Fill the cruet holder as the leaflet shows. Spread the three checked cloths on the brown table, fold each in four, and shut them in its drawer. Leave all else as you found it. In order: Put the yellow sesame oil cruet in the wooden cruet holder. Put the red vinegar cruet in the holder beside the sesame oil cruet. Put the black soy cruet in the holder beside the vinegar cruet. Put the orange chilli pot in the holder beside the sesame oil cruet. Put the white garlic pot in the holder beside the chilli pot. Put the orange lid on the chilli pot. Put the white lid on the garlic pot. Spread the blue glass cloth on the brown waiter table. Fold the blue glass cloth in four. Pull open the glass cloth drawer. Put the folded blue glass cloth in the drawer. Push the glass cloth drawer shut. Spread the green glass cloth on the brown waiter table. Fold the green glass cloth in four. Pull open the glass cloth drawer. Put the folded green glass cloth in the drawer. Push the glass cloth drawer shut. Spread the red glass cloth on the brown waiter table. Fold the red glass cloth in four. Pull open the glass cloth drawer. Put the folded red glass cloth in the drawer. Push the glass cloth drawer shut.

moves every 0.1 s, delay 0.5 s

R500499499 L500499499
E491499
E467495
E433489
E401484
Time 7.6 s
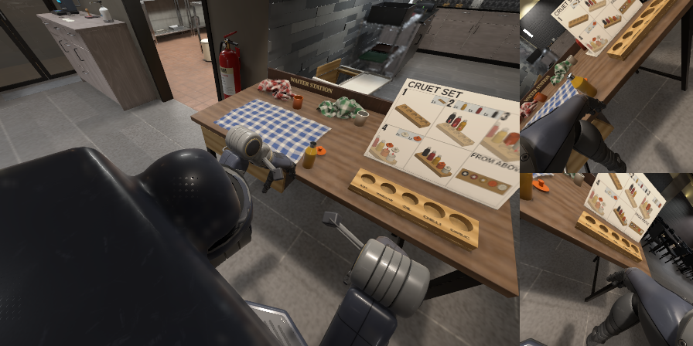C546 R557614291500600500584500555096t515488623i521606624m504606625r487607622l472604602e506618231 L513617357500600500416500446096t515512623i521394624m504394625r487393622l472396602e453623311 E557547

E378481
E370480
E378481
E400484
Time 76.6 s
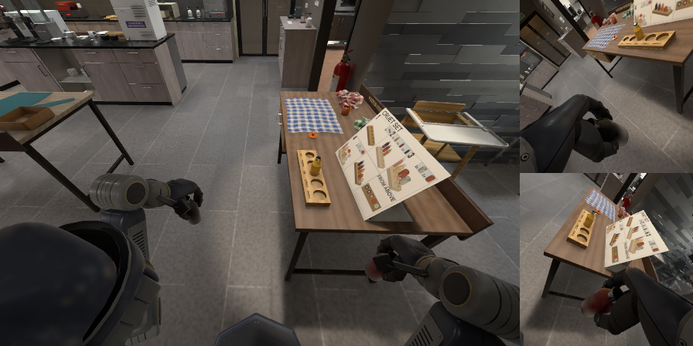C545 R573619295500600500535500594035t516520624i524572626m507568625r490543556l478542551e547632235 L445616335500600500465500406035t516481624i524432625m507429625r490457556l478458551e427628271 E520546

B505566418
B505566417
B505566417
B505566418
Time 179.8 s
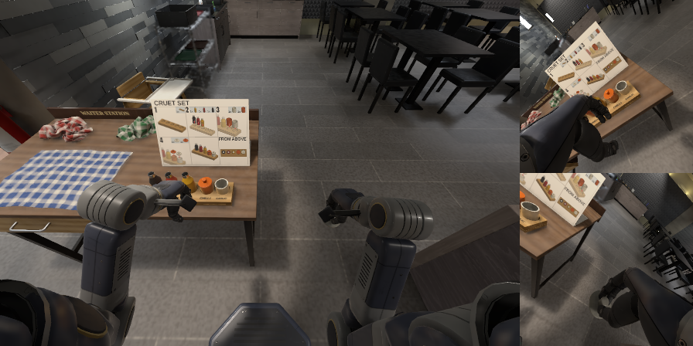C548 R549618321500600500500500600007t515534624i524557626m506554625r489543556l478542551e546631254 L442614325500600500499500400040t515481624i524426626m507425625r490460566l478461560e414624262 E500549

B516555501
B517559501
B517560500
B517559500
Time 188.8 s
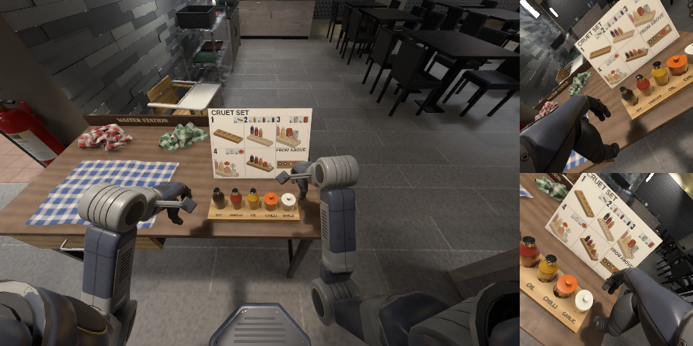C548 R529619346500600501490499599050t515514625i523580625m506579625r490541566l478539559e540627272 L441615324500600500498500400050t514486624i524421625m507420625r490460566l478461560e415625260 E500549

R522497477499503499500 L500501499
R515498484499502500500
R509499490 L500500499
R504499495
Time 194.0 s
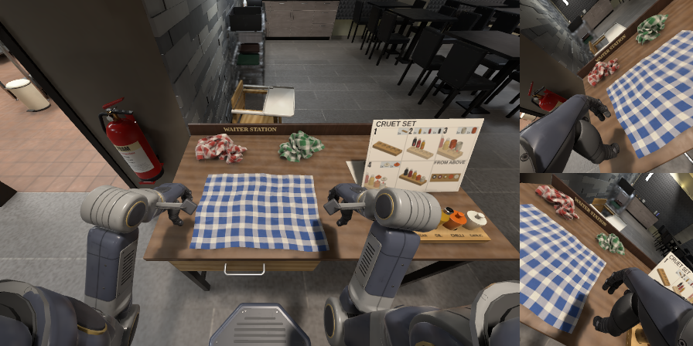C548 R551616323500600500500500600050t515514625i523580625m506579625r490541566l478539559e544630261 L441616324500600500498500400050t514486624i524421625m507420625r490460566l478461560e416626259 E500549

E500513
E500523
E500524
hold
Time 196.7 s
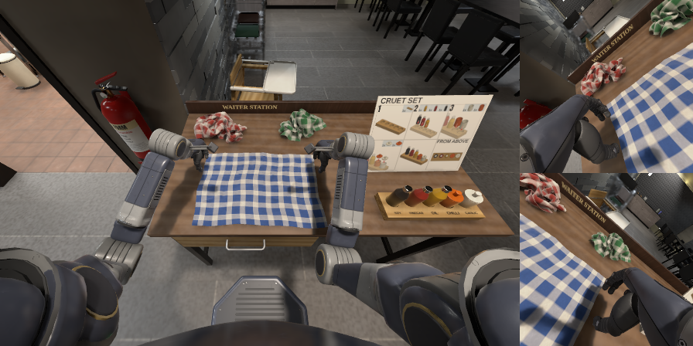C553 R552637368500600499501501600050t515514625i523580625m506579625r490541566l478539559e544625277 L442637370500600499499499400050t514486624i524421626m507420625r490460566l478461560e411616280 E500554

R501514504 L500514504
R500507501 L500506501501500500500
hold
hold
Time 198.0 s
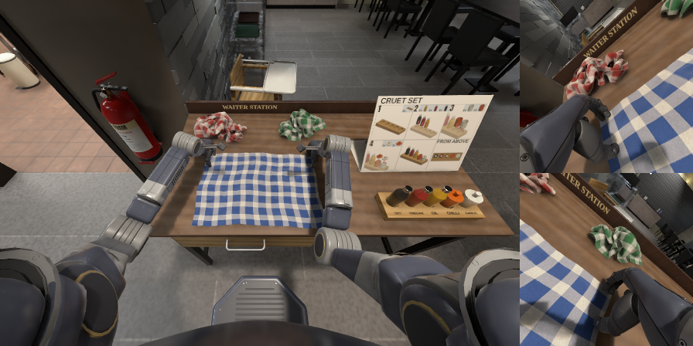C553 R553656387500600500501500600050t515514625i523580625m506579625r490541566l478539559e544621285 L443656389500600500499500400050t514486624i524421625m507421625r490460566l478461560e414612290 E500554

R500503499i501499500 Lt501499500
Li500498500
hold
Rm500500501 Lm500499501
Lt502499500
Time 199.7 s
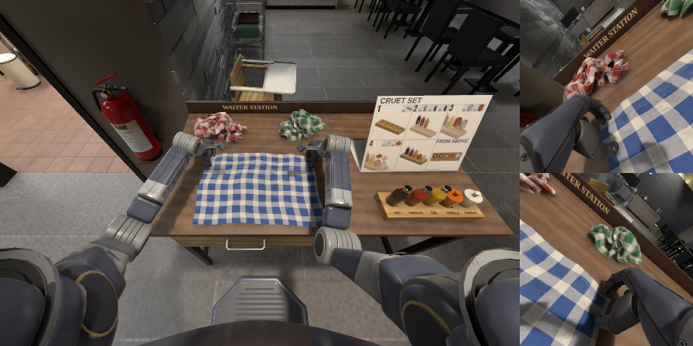C553 R553656387500600500501500600035t515519625i524569626m506569625r490541566l478539559e544621286 L443656390500600500499500400038t515482624i523428625m506430625r490460566l478461560e415612291 E500554

Rt500508499i500493500m500495500 L500506499t501493499i500504500m500505500
R501503499t500509499i500493499m500495500 Lt500492499i500504500m500505500
Rt500508499i500492499m500494500 Lt500498499i500504500m500505500
R500502499t500506499i500493499m500494499 L500505498i500504500m500505500
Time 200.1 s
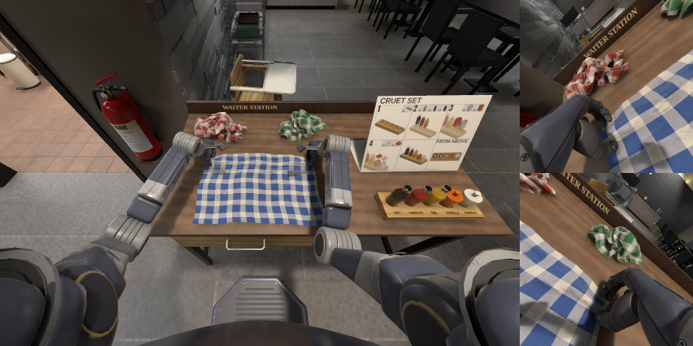C553 R553656387500600500501500600024t515524625i524563626m506563626r490541566l478539559e544621286 L443656390500600500499500400030t514480625i523433625m506436625r490460566l478461560e415612291 E500554

Rt500507500i499493499m500494500 Lt500501500i500504500m500505500
Rt500502499i499493498m500494499 Li500504500m500505500
Rm500494499 Li501503500m500505500
Rt500512496i498495498m499495497 L500505497i501503500m500505500
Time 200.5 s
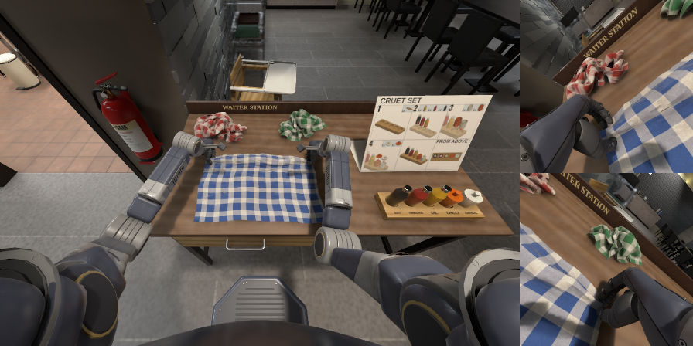C553 R553656387500600500501500600010t515531625i524556626m506556626r490541566l478539559e544621286 L443657390500600500499500400019t515474624i523438625m506442625r490460566l478461560e415612291 E500554

Rt502526491i496491496m499490494r500500498l500500498 L500506497i500503500m500505500
R500503498t504537484i495486493m498485490r500500497l501500497 Li500503501m500499500
Rt505539482i495484492m497483489 Li500503501m500498500
Rr500500497l501501497 Li500504500
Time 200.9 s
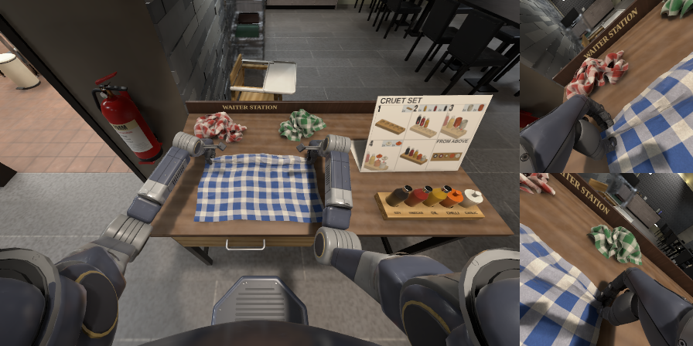C553 R553656387500600500501500600003t515532625i524549625m507551626r490541566l478539559e544621286 L443657390500600501499501400014t515475624i523444625m507448625r490460566l478461560e415612290 E500554

Rr500500497 L500506497t500496500i500502499m500501500
Rm497482489l500500498 Lt501483497i498507497m499508497r500500498l501500499
Ri494483492r500501497l500500498 Lt503471491i496512494m498514493r500500497l501500497
Rl500501498 Lt504462484i495515492m498517490r500500497
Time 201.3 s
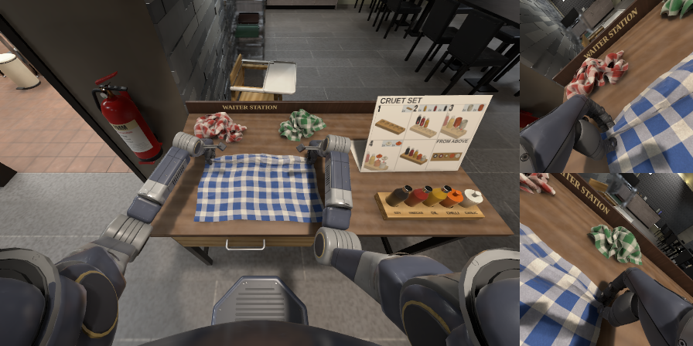C553 R553656387500600500501500600001t515534625i523548625m507552626r490541563l479539557e544621286 L443657390500600501499501400012t515476624i524448626m507450625r490460566l478461560e415612290 E500554

Rr500501497l500501498 L500505499t504464485m498513493r500500497l501500497
Rt504539481m498481489l500501498 Lr500500497
Rr500501498 Lm498512493r500500497l501499498
Rl500501499 Lt504466485i494516492m498513493r500500497l500500498
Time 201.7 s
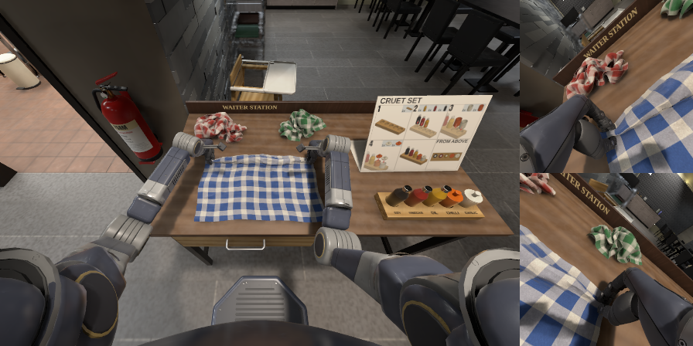C553 R553656387500600501501499600000t515535625i524549625m507552626r490541560l479540554e544621286 L443657390500600500499500400005t515473624i523453624m506452624r490460565l479461559e415612291 E500554

Rr500501499 Lt504465485l500500498
L500506498r500499497l500500498
Ll500499498
hold
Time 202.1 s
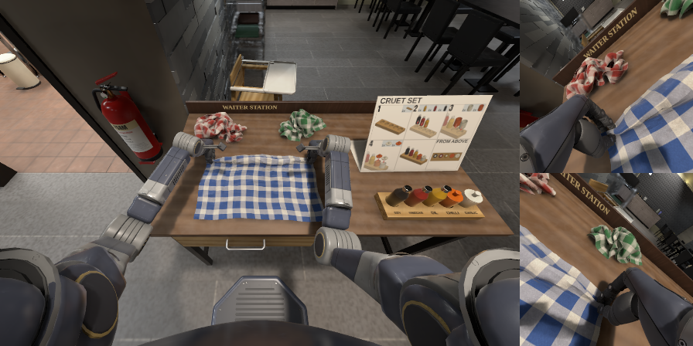C553 R552656387500600501501499600000t515535625i524548625m506551626r490542557l478541552e544621286 L443657390500600501499501400000t515469623i524453625m506456622r490460562l479461556e415612291 E500554

L499505498i494517491r499499499l500499499
Ll500499499
Lr499499499
Lr500498499l500499499
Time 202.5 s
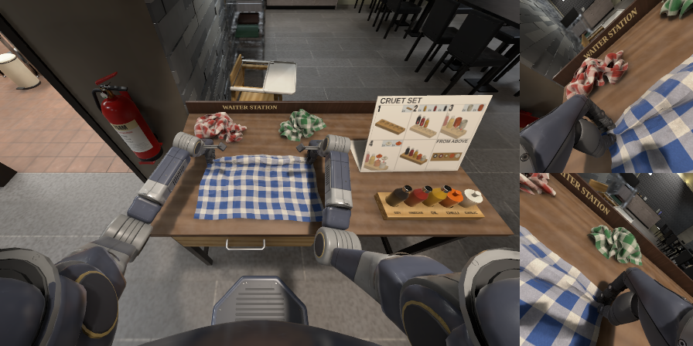C553 R552656387500600501501499600000t515535625i524548625m506551626r490543556l478542551e544621286 L443657390500600501498501400000t516469624i524453625m506456623r491460558l479461553e415612291 E500554

Li494517491
hold
hold
Lt502465485
Li493516492
hold
Lt502464484
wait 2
Rt504538481m499482489 Lt502466485
R502503500t503526489i497494497m500493494r500499502l500499501 L499505500t501477491i497504497m500502497r500501502l500501501
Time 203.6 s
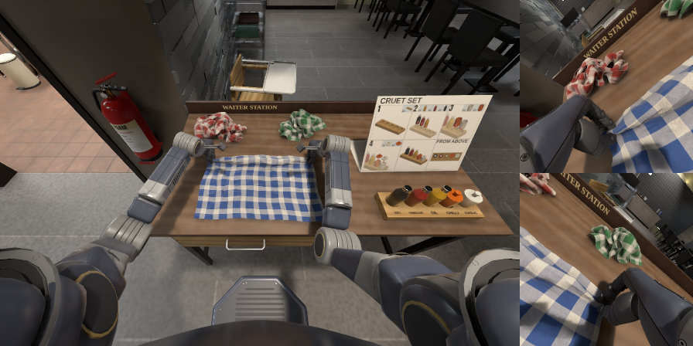C553 R552656387500600501501499600000t515535625i524548625m506551626r490543556l478542551e544621286 L443657390500600501498501400000t517468624i524454624m506456623r490457556l478458551e415612291 E500554

R502503501t500500498i501516502m501513499r500498506l501499503 L499505501t499500499i500485502m501481502r500501504l501501503
R501503502t499481500i501528501m500525500l501497506 L499504502t498517501i501472502m501466503r500503507l501502507
R501502503t499476500i500525500m500523500l501498507 L499504502t497522501i500471500m500469502r500502507l500501505
R501502503i499525498m500517500r500500502 L499504502i499471499m498480500r500501505
R501502503t500490499i498518497m500507500r500500502 L499505502t499510500i498478498m499494500l500500502
R501502503t500495500i498514498r500500502l500500501 L499504502t500507499i498486498r500500502
R500501502t500496500i500501501r500500502 L500504501t500505500i499495500m500501500
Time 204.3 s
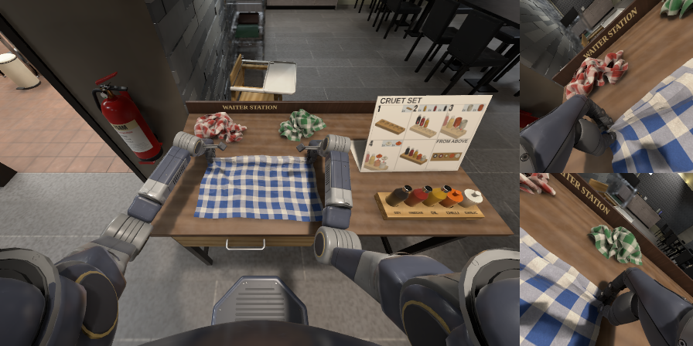C553 R553656388500600500501500600002t516537624i524552626m507555625r490541558l478541552e544621286 L443657391500600500498500400000t518466623i524450625m507451623r490458558l478459552e415612291 E500554

R500501502i501494502r500500502 L500503501t500504500i501506502l501500501
R500502503t500502501i501497502m500501501 L500503501i502509502
R501501503t500509500i500497501m500498500l500500499 L500502502t500501500
R501501502t501517498i500495500m500495499r500500497l501500498 L500502502t500498500i500501500m500501500
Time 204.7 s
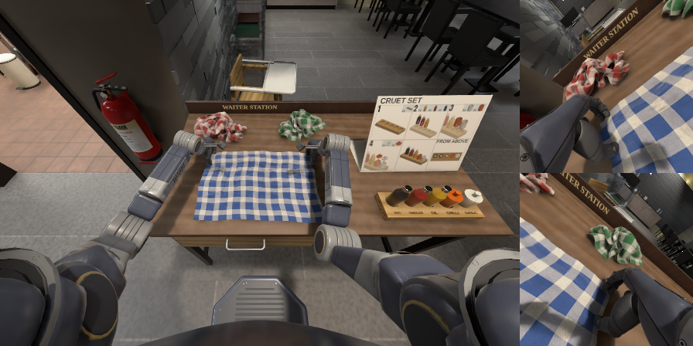C553 R553657389500600500501500600051t515514624i523582624m506578625r490541563l479539559e544620287 L443657392500600500499500400052t515485624i523417624m506420625r490460565l478460557e415611292 E500554

R501502502t501521496i500492499m500492498l501501497 L500502502t501485499i499505500m500506499r500500498l500500499
R501501502t501513498i500493499m500494499r500500497 L500502502t502474497i499509499m500511498r500500497l500500497
R500501502t500503500r500500497l501500498 L500502502t502475496i499510499m500511498r500500497
R500501502t500498501m500498501l500500498 L500502501t499509501i501497500m500493501r500500501l500500502
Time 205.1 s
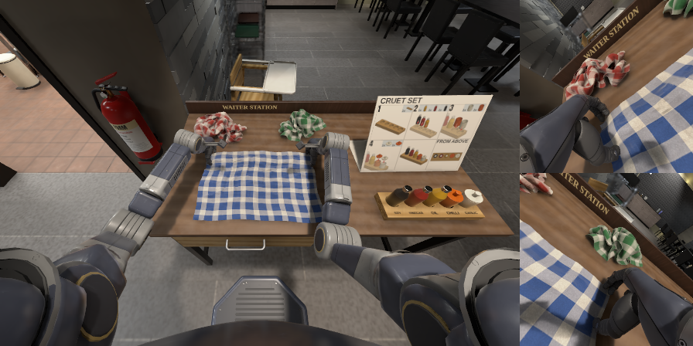C553 R553657390500600500501500600054t515511624i523583625m506578625r490541565l479539559e544619289 L443657393500600500499500400056t515489624i523415625m506422625r490460566l479461559e415610293 E500554

R500500502t500497501m500499501r500500497l500500498 L500501501i501493501m500489502l500501502
R501500502t500497501r500501498l500501498 L500501501t499516503i501491502l500500502
Ri500500501l500501499 Lt500509501i500497500l500500501
Rt499498501r500501501l500500501 L500502499t500507501
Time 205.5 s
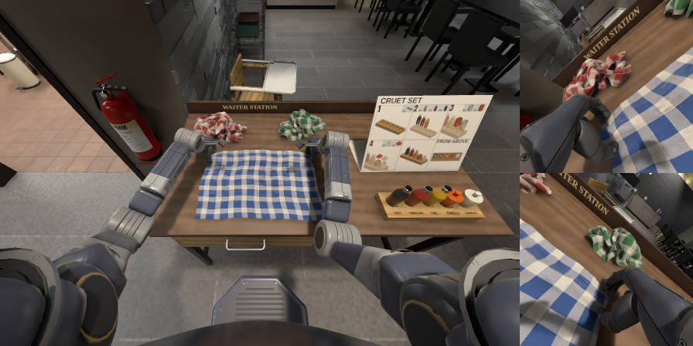C553 R553657391500600500501500600027t516531622i523577625m506570623r490541562l479540556e544619290 L443657394500600500499500400037t516478623i523423625m506428624r490460565l479460558e416610294 E500554

Rt499498501r500500502l500500502 Li500501500
R500501499m500500501r500500503l500499502 Lt501505500
Rl500499502 Lt501503500
R500497499r500499502 L500499498
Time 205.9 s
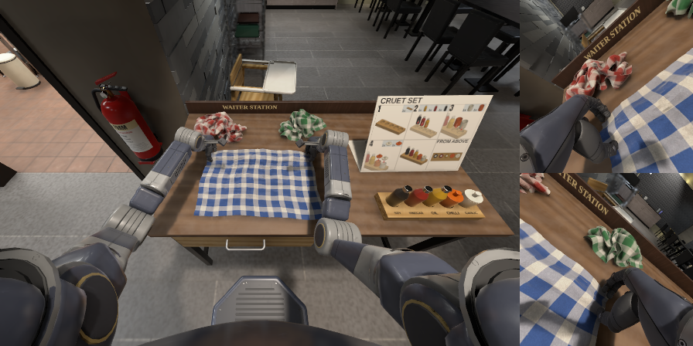C553 R553657393500600500501500600028t516528623i523574624m506568624r490541559l479540554e544618291 L443657396500600500499500400047t515482624i524420626m506421625r490460566l479461559e416609295 E500554

R500491499l501500502 L500492498t501501500
R500483497500501499500r499500502 L500483497
R500476493t500494500i501500500m500505500r500500502l500500502 L500475493t500497500
R499478483t500488500i501505500m500511500r500500502l500500502 L500478481
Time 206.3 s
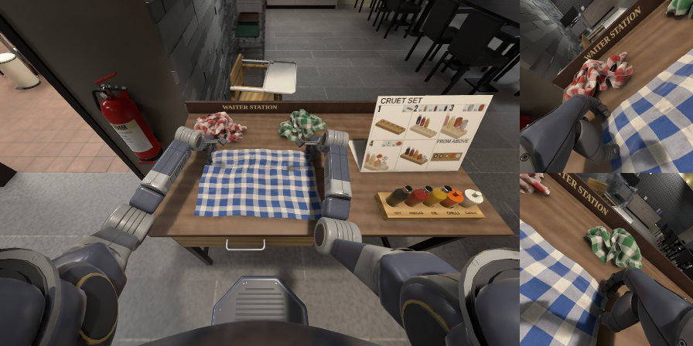C553 R553656393500600500501500600030t515526624i523573625m506569625r490541561l478540555e544618291 L443657396500600500499500400052t514487625i524420626m506421625r490460566l479461559e416609295 E500554

R499487468t500490500r500500502 L500488466
R498495458i500504500 L501495455
R498498455 L501498452e498520464
R499498457 L501499455
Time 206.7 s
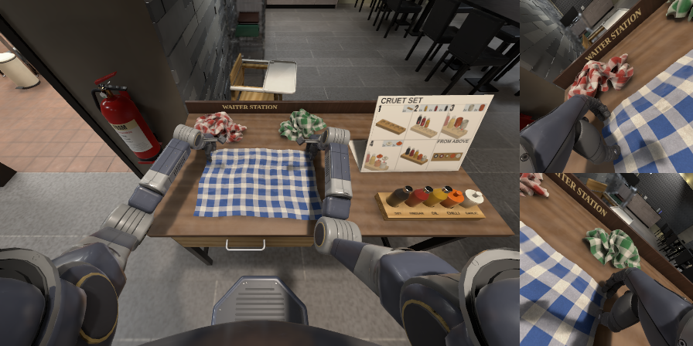C553 R553653392500600500502500600030t515526624i523574625m506569625r490540563l479539558e544618291 L443653395500600500499500400053t515489625i524420626m506421625r490460566l479461559e415608295 E500554

R499499463 L500500462
R499500472 L500500471
R500500481 L501500480
R500500489 L501500488
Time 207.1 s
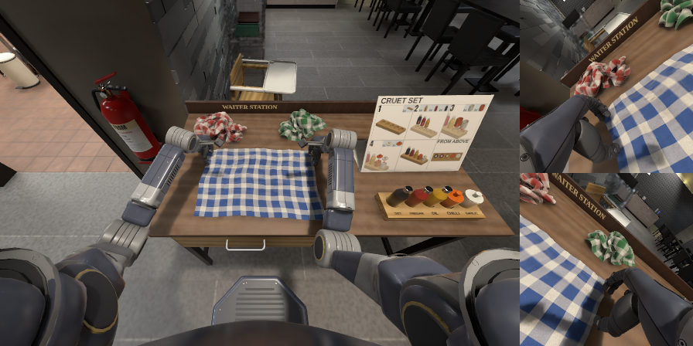C553 R552647380501600500502500600049t515515624i524578625m506579625r490541566l479539559e544623282 L443647382500600500499500400051t515486625i524420626m506421625r490460566l479461559e413615285 E500554

hold
hold
hold
hold
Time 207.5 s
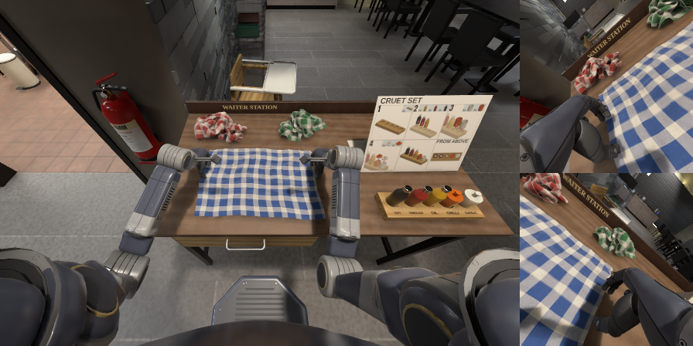C553 R552646366501600500502500600050t515515624i524579625m506579625r490541566l479539560e544628269 L443646367500600501499501400051t515486625i524420626m506421625r490460566l479461559e416622271 E500554

R500503498t500505500i500496500m500496500 L499503500t500496500i500505500m500504500
R499507498i500497500m500498500 L498506501t500495500m500505500
R498511499t501516498i499492499m500493498r500500498l500500498 L497510502t500499500i500501500m500501500
R497513499t500504500i500497500m500497500r500499500l501500500 L496513503t500491498i500505499m500504499l500500499
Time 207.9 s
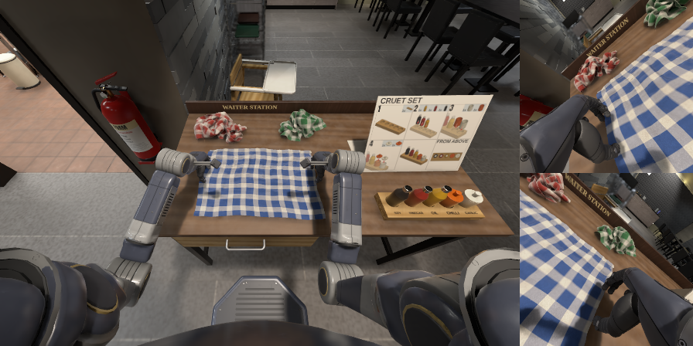C553 R551646362501600500502500600050t515515624i524579625m506579625r490541566l479539560e545628267 L443647363500600500499500400051t515486625i524420626m506421625r490460566l479461559e417623268 E500554

R497515498t501513498i499492499m500492499r500500498l500500499 L496514503t499498500i500501500m500501500l501500500
R497514498500500501500t500493501i500502500m500501501r500500501l500500501 L496513503t500493499i499505499m500504499r500500499l500500499
R498510499 L497510502t500502501i500499500m500499501r500500501l500500501
R499507499t499491501 L498506501r500500501
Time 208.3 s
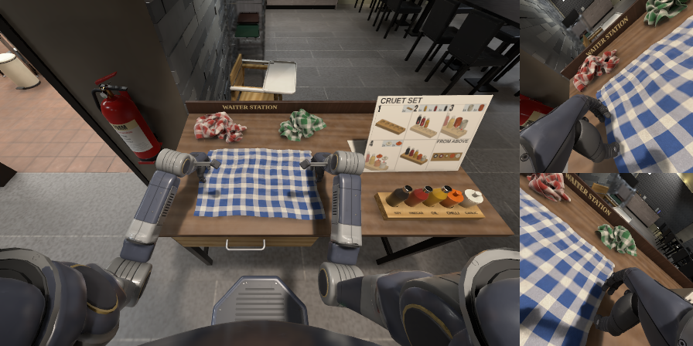C553 R551648362501600500502500600044t515518624i524576626m506577625r490541566l479539560e545628266 L442648364500600500499500400044t516483625i524424626m506424625r490460566l479461559e417623268 E500554

R499503499 L500503500
hold
hold
hold
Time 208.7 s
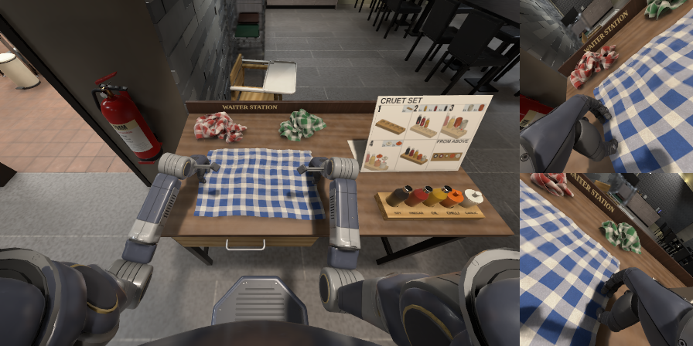C553 R550654362500600500502500600027t516528623i523570625m506571625r490540565l479539559e545629263 L441654365500600500499500400036t515478624i524427625m506427625r490460565l479461559e418624267 E500554

L500499499
R500500499
R500501499 L500500499
R500502499 L500502499
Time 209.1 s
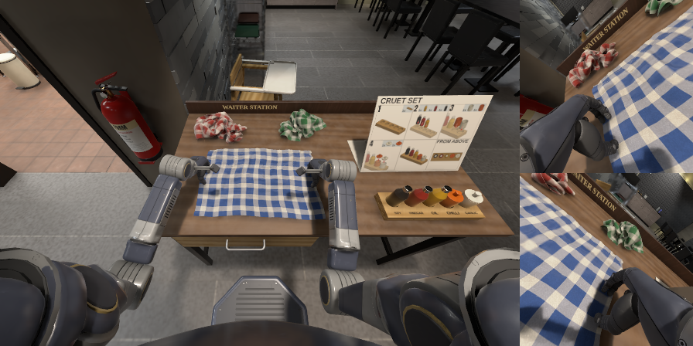C553 R549656362500600500502500600040t515519624i523574625m506574625r490540566l479539560e545629262 L440656366500600500499500400039t515480625i524426625m506425626r490460566l478461560e418624267 E500554

R500502499 L500503499
R500503499 L500504499
hold
R501503499500500500500 L500504499
Lt500501499
hold
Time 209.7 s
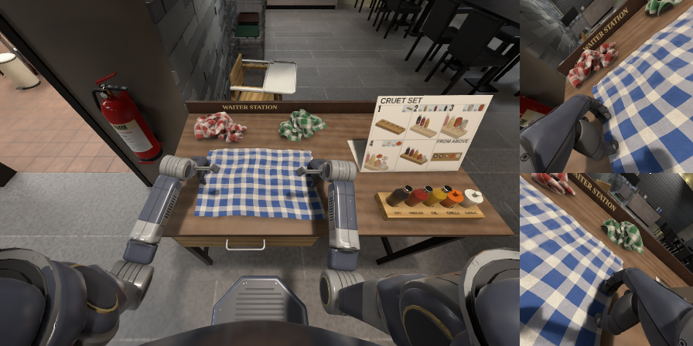C553 R549656362500600500502500600040t515519624i523574625m506574625r490540566l479539560e545629262 L440656366500600500499500400039t515480625i524426625m506426625r490460566l478461560e418624267 E500554

Lm501500500
hold
Rt500505500i500497500m500496500 Lt500497500i500503500m500504500
Ri500496500 Lt500496501i500504501
Rt500505500i500496500m500495500 Li500504500m500504500
Rt500505500i500496500m500496500 Lt500496500i500505500m500504500
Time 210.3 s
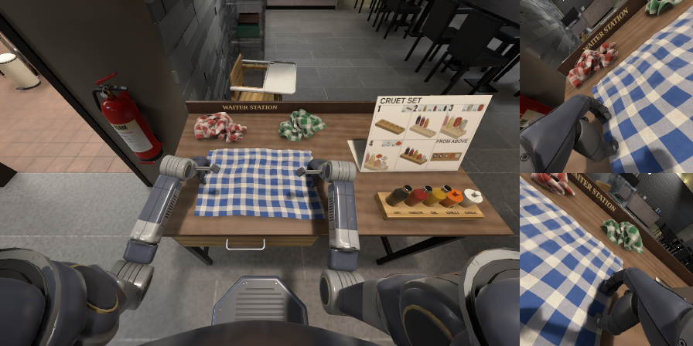C553 R549657362500600500502500600040t515519624i523574625m506574625r490540566l479539560e545629263 L440657367500600501499501400040t515481624i524426625m506426625r490460566l478461560e418624267 E500554

Rt500505500i500496500m500495500 Lt500495500i500506500m500504501
Rt500505500i500496500m500495500 L500503499t500495500i500505500m500504500
Rt500505500i500496500m500495500 Lt500495500i500506500m500505500
Rt500506500i500496500m500495500 Lt500494500i500506500m500505500
Rt500506499i500496500m500495500 Lt500494500i500506500m500505500
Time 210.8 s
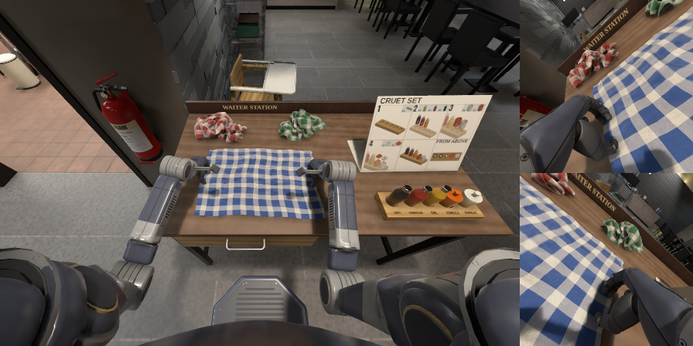C553 R549657362500600500502500600035t515521624i523571625m506571625r490540566l479539560e545629263 L440656367500600501499501400036t515479624i524428626m506429625r490460566l478461560e418624267 E500554

Rt500507499i500496500m500495500 Lt500494500i499507500m500505500
Rt500506500i500496500m500495500 Lt500494499i499508499m500505500
R500503499t500505500i500496500m500495500 L501504498t500493499i499503499m500505500
Rt500505500i500496500m500495500 Lt500494500m500505500
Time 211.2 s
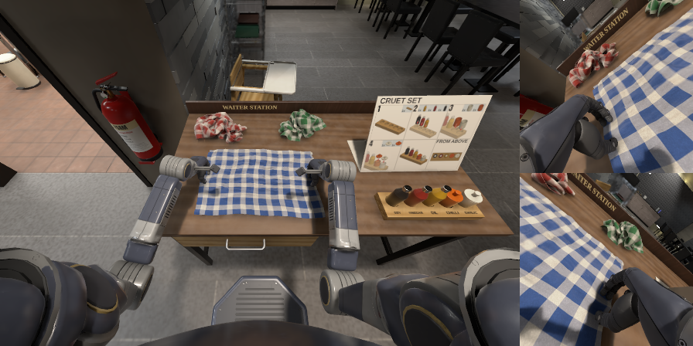C553 R549656362500600500502500600027t515523625i523566625m506565625r490540566l479539560e545629263 L440656367500600501499501400028t515476625i524433626m507433625r490460566l478461560e418624267 E500554

Rt500506500i500496500m500495500 Lm500505500
Rt500506500i500496500m500495500 L500504499t500494500m500505500
Rt500507500i500496500m500495500 Lt500493500m500506500
Rt500507499i500496500m500494499 Lt500492499m500506500
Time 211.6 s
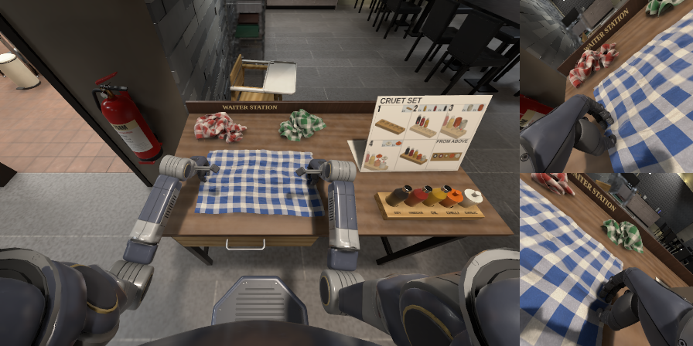C553 R549656362500600500502500600015t515529624i523560625m506558625r490540566l479539560e545629263 L440656367500600501499501400015t515470625i524440626m507441625r490460566l478461560e418624267 E500554

Rt500508499i500495500 Lm500506499
Rt500503499i500495499m500496499 L500504499t501482494i499507498m499507496r500500498l500500499
Rt500505499m499498499 Lt503469487i498514495m498513492r500500497l501500497
R501503499t502519494i498493497m499492496r500500499l500500499 L500503499t504461480i497517493m497517489r500500497
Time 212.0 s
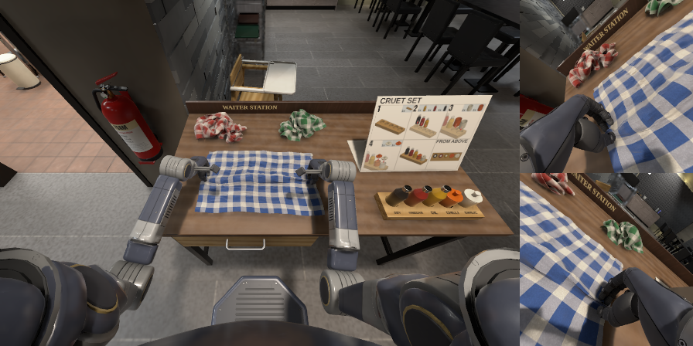C553 R549656362500600500502500600005t515533625i523555625m506553626r490540566l479539560e545629263 L440656366500600501499501400008t515466625i523440626m507446626r490460566l478461560e418624268 E500554

Rt503531487i496488494m498486492r500500497l501500497 Lr500500497l501499497
Rt505540480i494483492m497481489 Lr500500497
Rr500500497l501501497 L500503499r500500497l500500498
Rr500500497 L500504499r500500497l500500498
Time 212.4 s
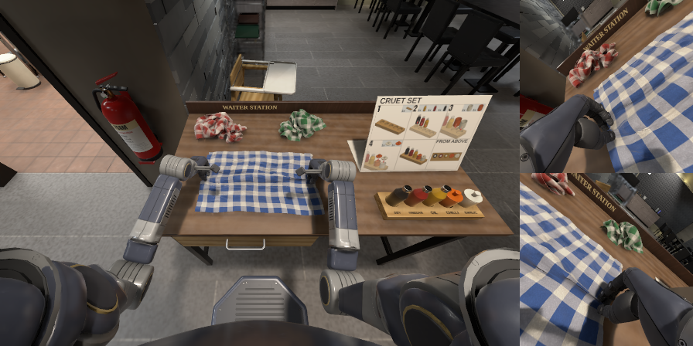C553 R549656362500600500502500600001t515535626i524552626m507550626r490540566l479539560e545629263 L440656367500600500499500400004t515464626i523441625m507450626r490460566l478461560e418624268 E500554

R500503498r500500497l500500498 Lr500500497l500500498
Rr500500497l500500498 Lr500499497l500499498
Rm497481488l500500498 Ll500499498
Rr500501497l500501498 Ll500499498
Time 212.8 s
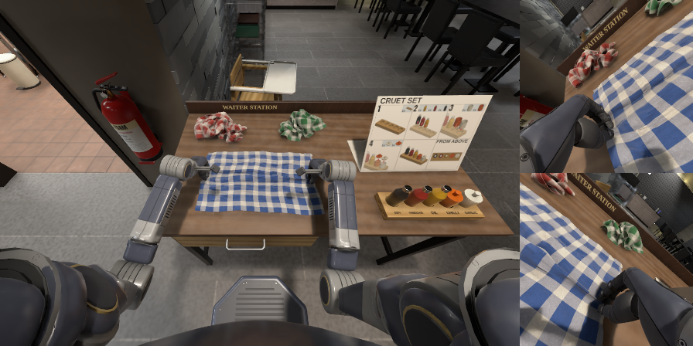C553 R549656362500600500502500600000t515536625i525550625m507550626r490540563l479539557e545629263 L440656366500600500499500400000t515460625i522447623m506449625r490460562l479460556e418624267 E500554

Rl500501498 Lr499499499
Ll500499499
Rr499501499l500501499 Lr500499499
Rl500501499 Lr500498499
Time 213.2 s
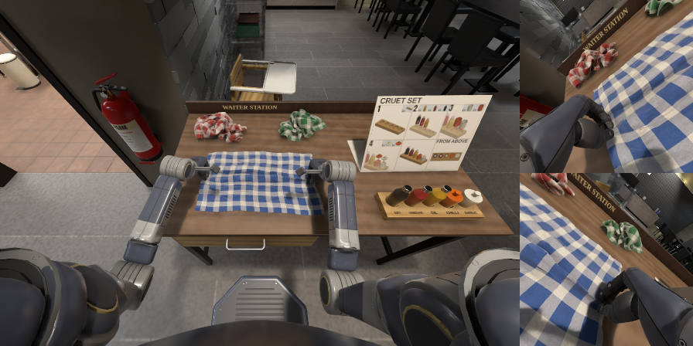C553 R549656362500600501502499600000t515536625i526549625m507550626r490540560l479540554e545629263 L440656366500600500499500400000t515460625i522447623m506449625r491460558l479460553e418624267 E500554

Rr500501499
Rr500501499
hold
Rr500501500
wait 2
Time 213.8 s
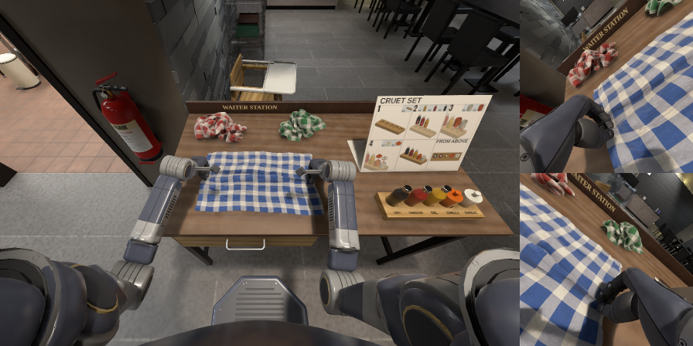C553 R549656362500600501502499600000t515536625i526549625m507550626r490541557l478542551e545629263 L440656366500600500499500400000t515460625i522447623m506449625r490458556l478458551e418624267 E500554

R500498499 L500499499
R500494499 L500494499
R501486500 L500487499
R501479499 L500480498
R500475499 L500474498
R500473500 L500472498
R501472500 L501472499
R501473500 L500472499
